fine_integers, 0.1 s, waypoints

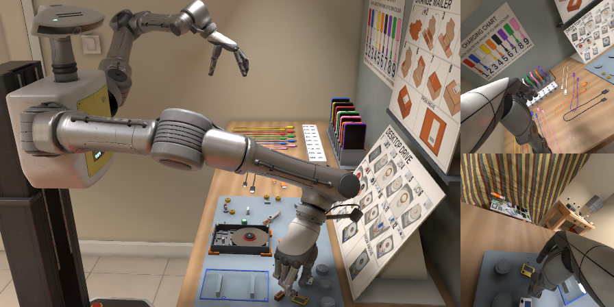R 666 -377 36, -3 -5 -100, -57 -82 6, 11, tips 17 32 122, 18 71 124, 7 47 80, -11 44 71. L 451 419 335, 0 0 -100, -100 0 0, 104, tips 9 10 133, 25 -112 135, 6 -113 135, -11 -113 131. Base. Camera 605 -1133 662, -9 92 -38, 100 9 -2
66649,-37665,3637,29443,-9287,-237,1121,1652,3155,12243,1764,7082,12431,681,4710,7979,-1063,4365,7127,45134,41856,33522,-22210,22202,-60,10370,877,991,13309,2488,-11247,13484,647,-11255,13531,-1137,-11329,13127,0,0,0

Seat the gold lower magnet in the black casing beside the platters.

67129,-37950,2516,29387,-9470,-274,1147,1629,3207,12239,1829,7113,12421,677,4692,7951,-1066,4397,7091,45177,41851,33463,-22211,22211,-21,10370,877,989,13310,2492,-11247,13484,647,-11254,13532,-1140,-11330,13127,34,-50,4
